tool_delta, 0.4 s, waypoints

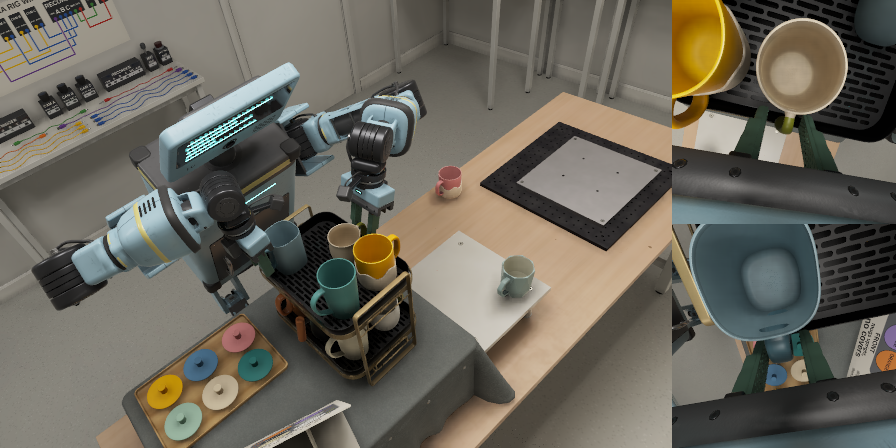R -282 760 684, 7 100 6, 67 0 -75, 34. L -66 766 755, -20 97 -17, -67 -1 74, 36. Base. Camera 1237, -11 69 71, 99 16 0

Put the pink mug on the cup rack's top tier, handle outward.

R452500397 L457501439 B500500500
